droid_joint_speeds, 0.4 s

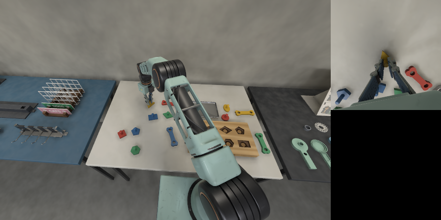R joints -26 71 3 52 -4 56 -22, 620 301 33, 1 -1 -100, 78 -63 1, 15. Torso joints 361. Base. Camera -5 140 751, 61 4 -79, 7 -100 0

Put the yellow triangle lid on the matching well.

[0.00, -0.33, -0.10, 0.45, 0.11, -0.11, 0.06, 0.91, 0.000, 0.000, 0.000, 0.000]
